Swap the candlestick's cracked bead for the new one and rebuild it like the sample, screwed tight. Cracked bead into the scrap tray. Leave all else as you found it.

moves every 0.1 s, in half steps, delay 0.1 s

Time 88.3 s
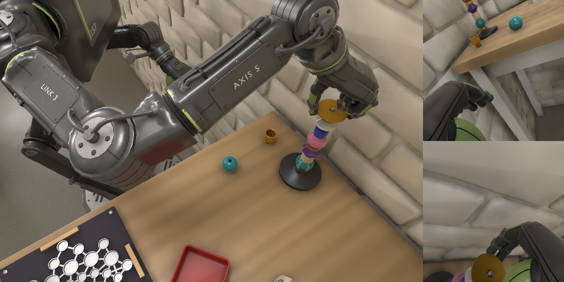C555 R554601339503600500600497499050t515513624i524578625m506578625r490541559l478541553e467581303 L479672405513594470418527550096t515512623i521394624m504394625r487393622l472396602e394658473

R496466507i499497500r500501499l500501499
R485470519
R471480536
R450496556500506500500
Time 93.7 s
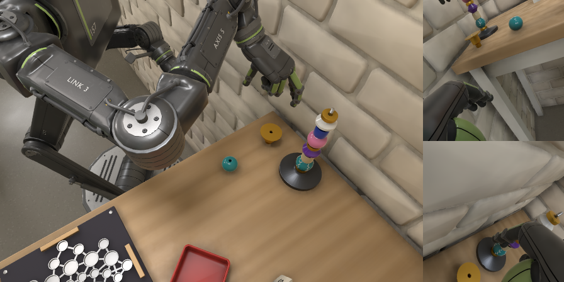C555 R532621369502600499588497453096t515488623i524604625m506605626r490540566l479539560e476587314 L479672405513594470418527550096t515512623i521394624m504394625r487393622l472396602e394658473

Ri493502499m500444462
Ri495502499m501462455
Rm501484469
Rm501496489
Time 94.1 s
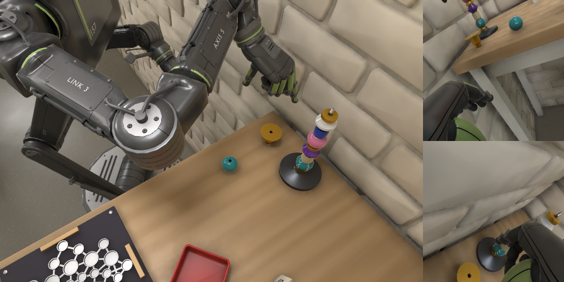C555 R532621369502600499588497453074t515488623i516605624m505547590r490540566l479539560e476587314 L479672405513594470418527550096t515512623i521394624m504394625r487393622l472396602e394658472

Rm500498494
hold
R496494492501500498500t500517502i499489502
R495486475508500496500
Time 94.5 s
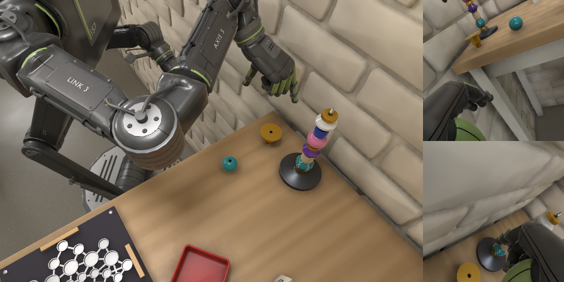C555 R532621369502600499588497453072t515488623i516605624m506544576r490540566l479539560e476587314 L479672405513594470418527550096t515512623i521394624m504394625r487393622l472396602e394658472

R491476448514500493500t500514501i500486501
R489466420521500490500t500509500i500490500
R486460402525500488500t500503499i500491499
R487456397528498487500t500504499i500497499e395494415
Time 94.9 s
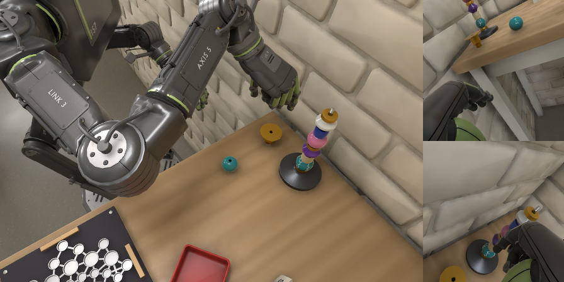C555 R531616356508599511588498452043t515507625i515587626m506543575r490540566l479539560e467588303 L479672405513594470418527550096t515512623i521394624m504394625r487393622l472396602e394658473

R501456402529498486500t500503500i500496500e404494435
R524454410529500486500t500504500i500496500m500500499r500500499 Le500500500
R550460430528500487500t500500501i500499500
R574466454524500490500t500504500i500496500l500500499e508500503
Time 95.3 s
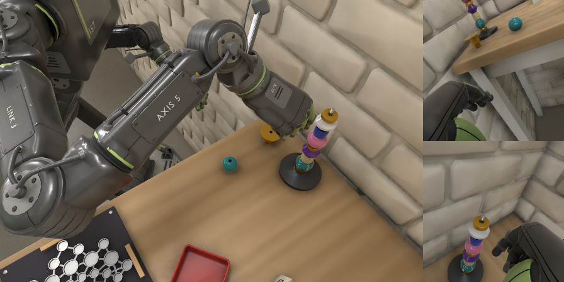C555 R534606336518593532588499452037t515511624i515582625m506543574r490540566l479539560e447588289 L479672405513594470418527551096t515512623i521394624m504394625r487393622l472396602e394657473

R578468473518500491500t500500499i500501500l500501500 Le501500498
R559480487512500493500t500500499l500500501
R535486495506500494500r500500501l500500501
R512498501
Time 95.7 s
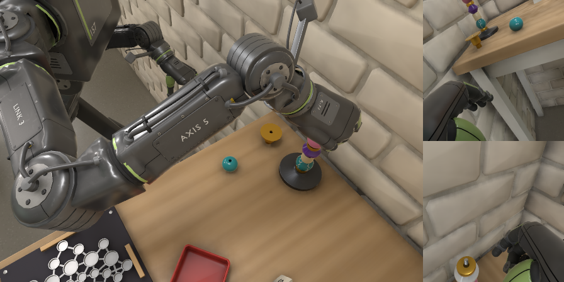C555 R549601330523587544588500453036t515512624i515582625m506543574r490540566l479539560e451587291 L479672405513594470418527550096t515512623i521394624m504394625r487393622l472396602e394658473

R501496503
hold
hold
hold
hold
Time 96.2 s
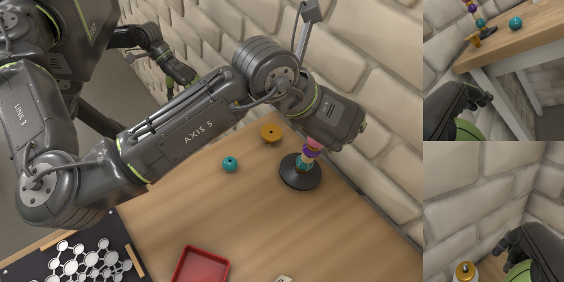C555 R550600330524587544588500453037t515511624i515583625m506543574r490540566l479539560e452587291 L479672405513594470418527551096t515512623i521394624m504394625r487393622l472396602e394658473

R498496506
hold
hold
hold
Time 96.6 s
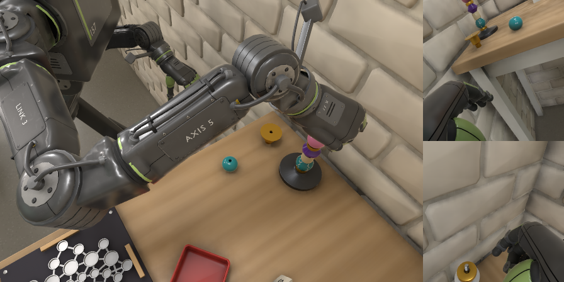C555 R550600331524587544588500453037t515511624i515583625m506543574r490540566l479539560e452587291 L479672405513594470418527550096t515512623i521394624m504394625r487393622l472396602e394658473

R502506511
R507518519t500504500i500495500
R512532529t500505500r500500499l500500499
R514538536
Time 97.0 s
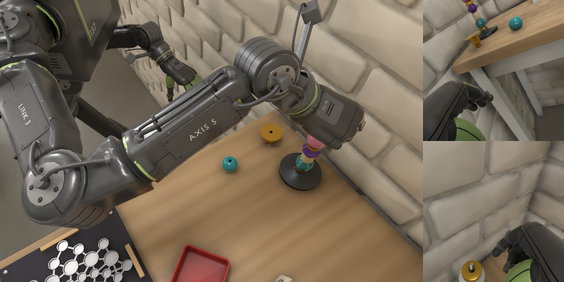C555 R551603333524587544588500453034t515513624i515580625m506543574r490540566l479539560e453588292 L479672405513594470418527550096t515512623i521394624m504394625r487393622l472396602e394658473

R512532532t500504500i500497500
R508522520t500499500i500499500
R502510511t500503500i500495500
Rt500499500i500501500r500500501
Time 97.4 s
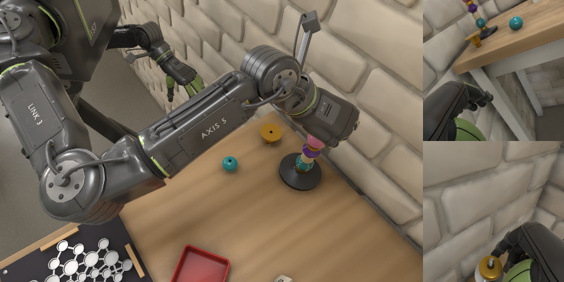C555 R554610338523587544588500453029t515516624i515577625m506543574r490540565l479539559e456591294 L479672405513594470418527550096t515512623i521394624m504394625r487393622l472396602e394658473

hold
Rt500505500i500495500
R499498502t500510500i500495500
Rt500502500i500498500
Rt500505499i500494499m500500498r500500498l500500499
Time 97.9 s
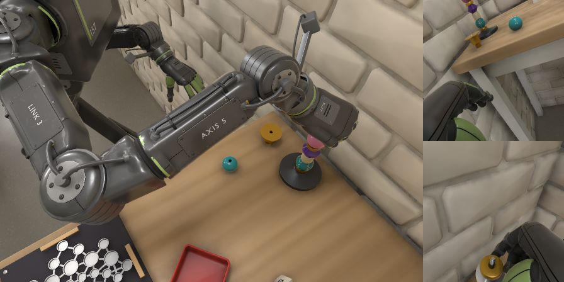C555 R554610338524587544588500453023t515521624i515573625m506543574r490540566l479539559e456591294 L479672405513594470418527550096t515512623i521394624m504394625r487393622l472396602e394658473

R498496503i501493499m500500497r500500497l501500497
R499484502t501506499m500500497
R499468502t501507499i501494499m500500497r500500497l501501497
R498444503i500494499m500500497r500500497
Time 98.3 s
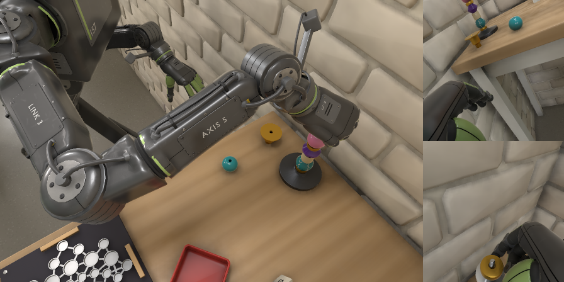C555 R554609338523587544588500453021t515521624i516572625m506543571r491540563l479539557e456591294 L479672405513594470418527550096t515512623i521394624m504394625r487393622l472396602e394658473

R496428502m500500497l500500498
R496434502m500500497r499500497l500500498
R499452502
R507466490m500501498r500501498l500501498
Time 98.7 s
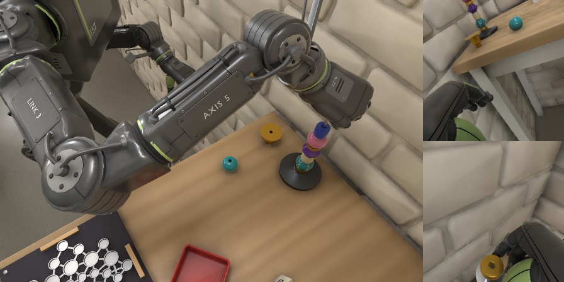C555 R554597338524587544588500453021t515522624i515572625m506543567r490540560l479540554e458586296 L479672405513594470418527550096t515512623i521394624m504394625r487393622l472396602e394658473

R515478474
R527498453500498500500
R533520440500496500500m500500499r499501499
R525556452500490500500
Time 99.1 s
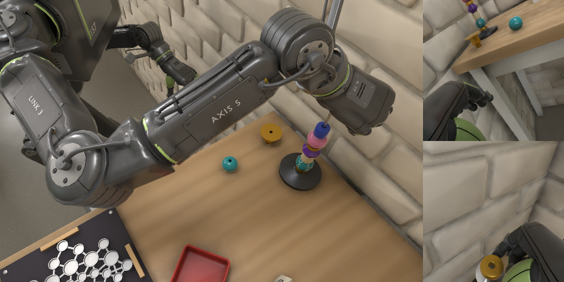C555 R558593332523587544589500453022t515522624i515572625m506544565r490541559l479541552e460585297 L479672405513594470418527550096t515512623i521394624m504394625r487393622l472396602e394658473

R516584472500482500500
R509598482500480500500
R507600486501480498500
R507600486501480498500e496536502
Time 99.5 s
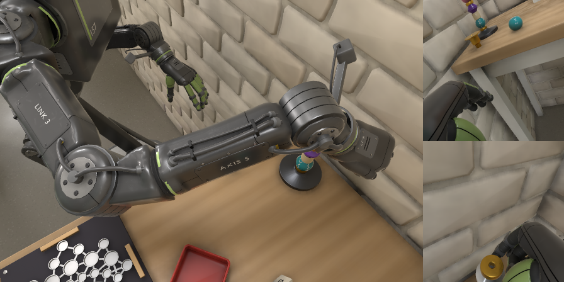C555 R562610324518587547593501464022t515522624i515572625m506544565r490542558l478541552e459592297 L479672405513594470418527550096t515512623i521394624m504394625r487393622l472396602e394658473

R509600487500480500500e505534511
R507598486500482500500
R506596487500482500500
R503592492498486499500
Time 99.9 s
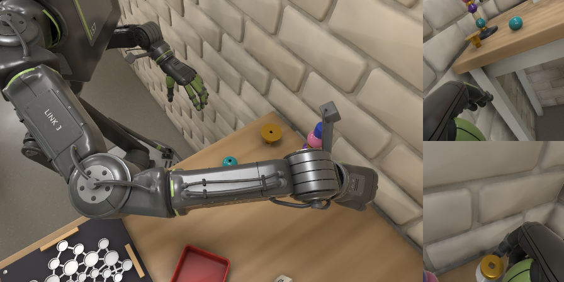C555 R565635320510586549598501480022t515522624i515572625m506544565r490542558l478541552e460601299 L479672405513594470418527550096t515512623i521394624m504394625r487393622l472396602e394658473

R502582497498492499500
R499564497500496500500
R499542502
R498520503
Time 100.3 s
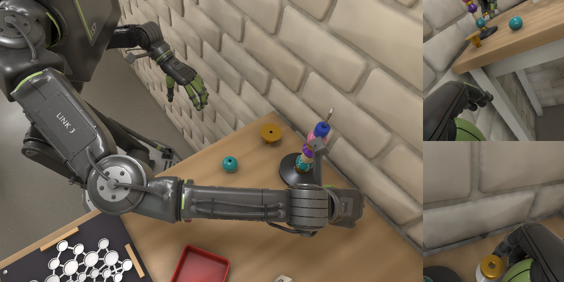C555 R566651318507586550599500485022t515522624i515572625m506544565r490542558l478541552e463608304 L479672405513594470418527550096t515512623i521394624m504394625r487393622l472396602e394658473

R499504502498500499500
R497496501
Rt500506499r500501499
hold
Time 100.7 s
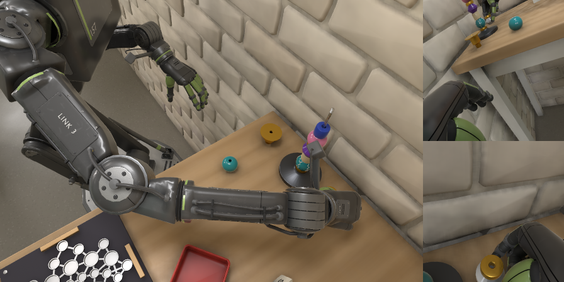C555 R565653318507587549599500486022t515522624i515572625m506544565r490542558l478541552e463610305 L479672405513594470418527550096t515512623i521394624m504394625r487393622l472396602e394658473

hold
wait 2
R499494502
hold
hold
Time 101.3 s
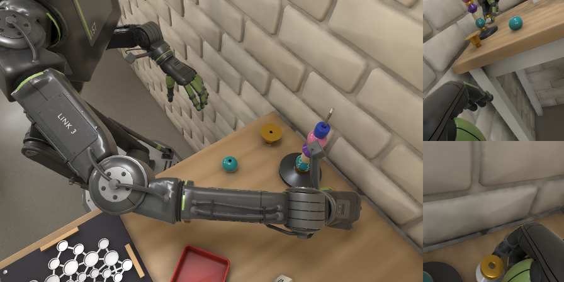C555 R565653318507587549599500485022t515522624i515572625m506544565r490542557l478541552e463610305 L479672405513594470418527550096t515512623i521394624m504394625r487393622l472396602e394658473

hold
R496498502
R496502502
R499506502
R498508503
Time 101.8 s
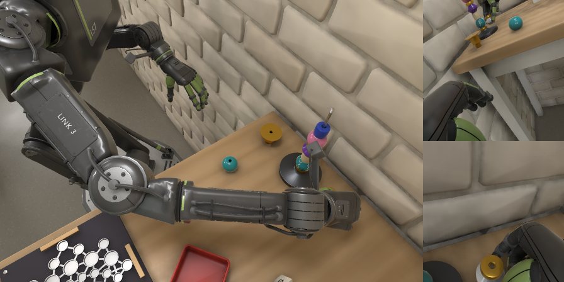C555 R565654318507587549599500485022t515522624i515572625m506544565r490542557l478541552e462610305 L479672405513594470418527550096t515512623i521394624m504394625r487393622l472396602e394658473

R498508503
R498506503
R498504503
R498504503
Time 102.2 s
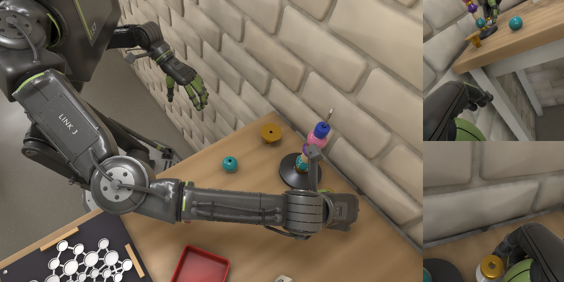C555 R565656318507587549599500485022t515522624i515572625m506544565r490542557l478541552e463611305 L479672405513594470418527550096t515512623i521394624m504394625r487393622l472396602e394658473

R498504503
R499502502
R499502502
R498504503
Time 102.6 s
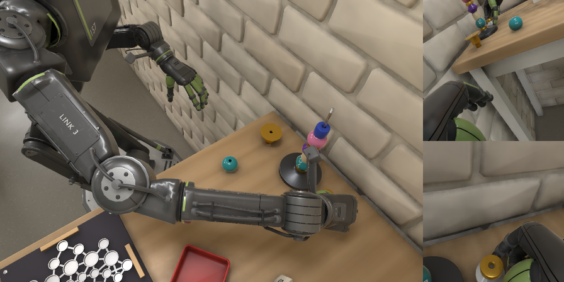C555 R565657318507587549599500485022t515522624i515572625m506544565r490542557l478541552e463612306 L479672405513594470418527550096t515512623i521394624m504394625r487393622l472396602e394658473

R499496502
R499496502
hold
hold
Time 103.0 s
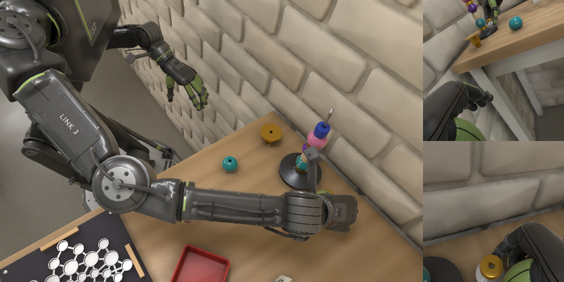C555 R565657318507587549599500485022t515522624i515572625m506544565r490542557l478541552e463612306 L479672405513594470418527550096t515512623i521394624m504394625r487393622l472396602e394658473

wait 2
R498496503t500505499
Rt500502500i500498500
Rt500499500i500501500
Rt500497500i500503500
Rt500495500i500505500
Rt500494500i500506500m500499504r500498502l500499502
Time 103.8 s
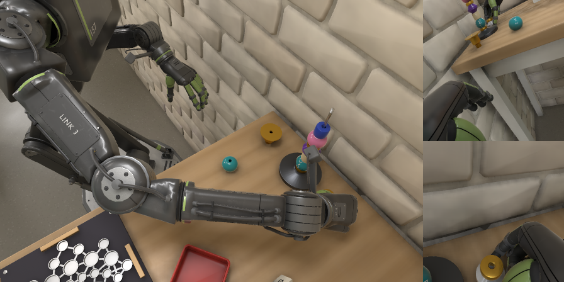C555 R565657319507587549599500485025t515519624i515574625m506544565r490542557l478541552e463612306 L479672405513594470418527550096t515512623i521394624m504394625r487393622l472396602e394658473

Rt500496500i500504500m500500506r500499504l500499504
R497494501m500500506l500499503
R496482495m500500505r500500502
R496464485t500502500i500497500m500500504r500499505l501499504
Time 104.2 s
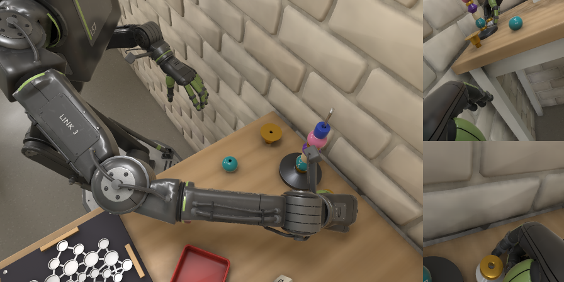C555 R565657318507587549599500485032t514515624i515579625m506544570r490541561l478540555e463611306 L479672405513594470418527550096t515512623i521394624m504394625r487393622l472396602e394658473

R491436484500506500500t501505500i501496500
R486410488500512500500t500502500i500498500
R481396504500520500500t500504500i500497500
R478390519500526500500t500499500i499500500
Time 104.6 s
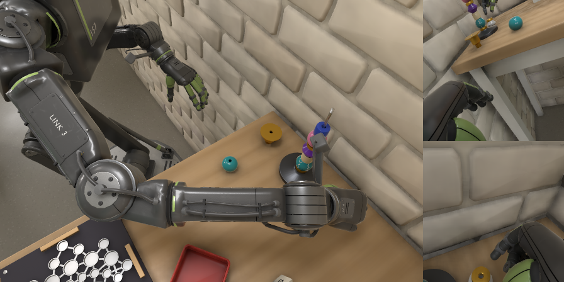C555 R563642315510587549598500479027t515518624i515576625m506544574r490540566l479539559e460607301 L479672405513594470418527550096t515512623i521394624m504394625r487393622l472396602e394658473

R476388529500528500500i500501500
R475390534500528500500i500501500e484452477
R468402544500526500500
R459416554500520500500
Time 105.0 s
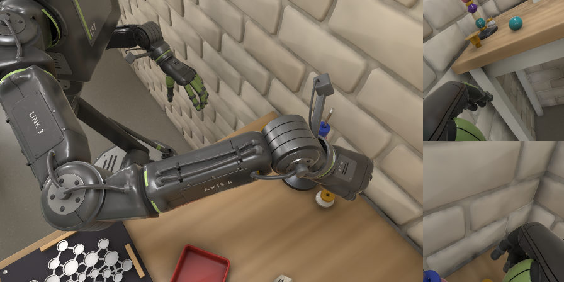C555 R558619321521587546591500460028t515517624i515576625m506544574r490540566l479539559e454597294 L479672405513594470418527550096t515512623i521394624m504394625r487393622l472396602e394658473

R460444553500512500500
R468468544
R482488527
R492496512
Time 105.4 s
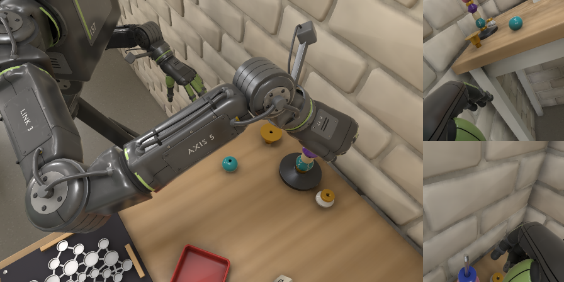C555 R551609331524587544588499453028t515517624i515576625m506544574r490540566l479539559e452593292 L479672405513594470418527550096t515512623i521394624m504394625r487393622l472396602e394658473

R498498503
hold
R499498504
R504508515
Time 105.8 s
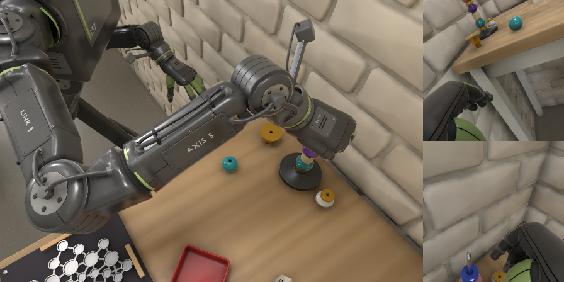C555 R550609332524587544588500453028t515517624i515576625m506544574r490540566l479539559e451593292 L479672405513594470418527551096t515512623i521394624m504394625r487393622l472396602e394658473

R513522528t500503500i500497500
R515532532
R513534531t500502500i500498500
R508520520t500502500i500497500
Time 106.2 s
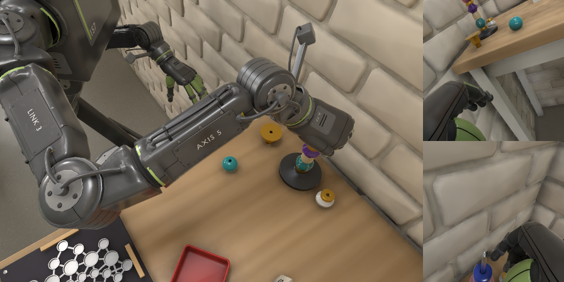C555 R553614337523587544588500453025t515519624i515574625m506544574r490540566l479539559e454595294 L479672405513594470418527550096t515512623i521394624m504394625r487393622l472396602e394658473

R502506508i500498500
Rt500503500i500497500
Rt500501500
Rt500511500i500489500
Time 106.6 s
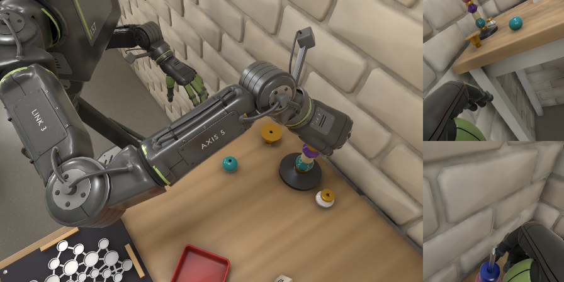C555 R554616338524587544588500453022t515521624i515572625m506544574r490540566l479539559e455596295 L479672405513594470418527551096t515512623i521394624m504394625r487393622l472396602e394658473

Rt500508500i500492500
Rt500504500i500495499
R498496503t501507498i501492497m500500497r500500497l500501498
Rt501510497i502489496l501500497
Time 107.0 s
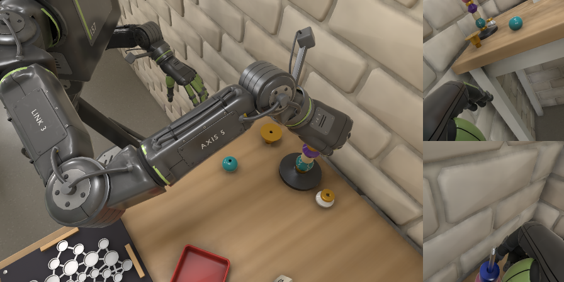C555 R554616338524587544588500453014t515526624i515566625m506544574r490540566l479539559e455596295 L479672405513594470418527550096t515512623i521394624m504394625r487393622l472396602e394658473

Rt501511497i501490497m500500497r500500497l501501497
R499488502m500500497r500500497l501501497
R499476502m500500497
R498456503m500500497r500500497l500500498
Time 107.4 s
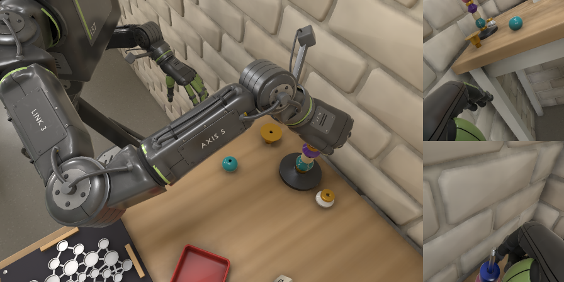C555 R554615338524587544588500453012t515527624i515565625m506544570r490540561l479540555e455596295 L479672405513594470418527550096t515512623i521394624m504394625r487393622l472396602e394658473

R498436503m500500497r500501497l500500498
R498424503e516462506
R498420503m500500497r500501498l500501498
R498434503
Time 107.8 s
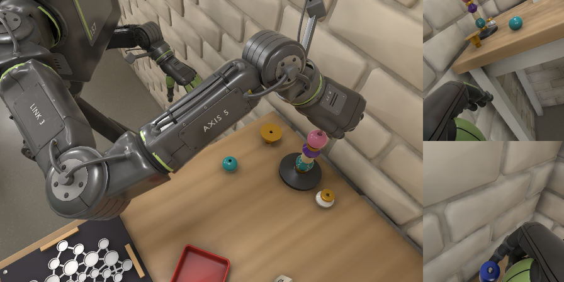C555 R554602338524587544588500453012t515527624i515565625m506544566r490541558l479540553e458591295 L479672405513594470418527550096t515512623i521394624m504394625r487393622l472396602e394658473

R499454502m500500497r500501498
R491470492
R481478482m500501499r500501499l500501499
R466494465
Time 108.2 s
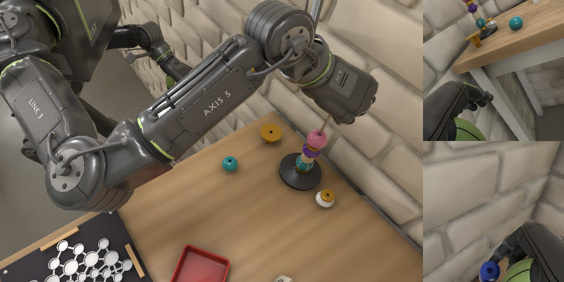C555 R553593337523587544588500453012t515527624i515565625m506544563r490542557l478541552e459586296 L479672405513594470418527550096t515512623i521394624m504394625r487393622l472396602e394658473

R455516453500500500500
R462552460
R477582477
R486596488
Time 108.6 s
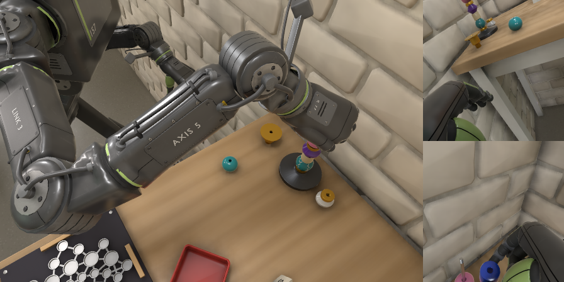C555 R545600328524587544588500453013t515527624i515565625m506545563r490542556l478542551e450589290 L479672405513594470418527551096t515512623i521394624m504394625r487393622l472396602e394658473

R488598492e464524485
R488600492
R485598490
R486598488
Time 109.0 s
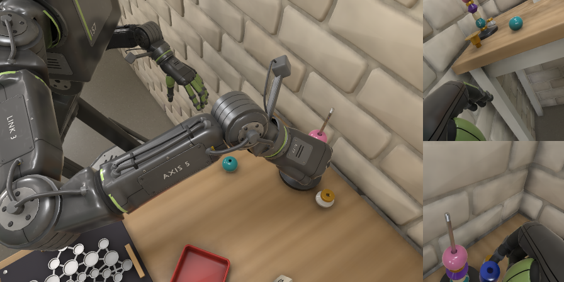C555 R543623326523587544588500453013t515527624i515565625m506545563r490542556l478542551e442595287 L479672405513594470418527550096t515512623i521394624m504394625r487393622l472396602e394658473

R488596489
R490592493
R492582497
R496566499
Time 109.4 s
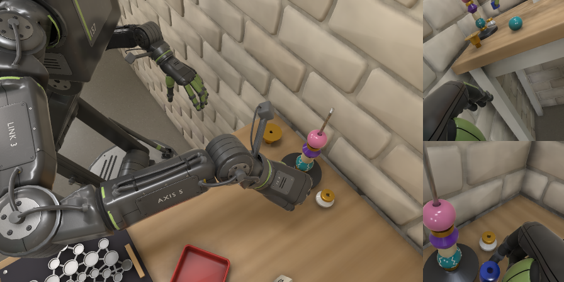C555 R541644323523587544588500453013t515527624i515565625m506545563r490542556l478542551e437602286 L479672405513594470418527551096t515512623i521394624m504394625r487393622l472396602e394658473

R497546501
R499524502
hold
R499498502
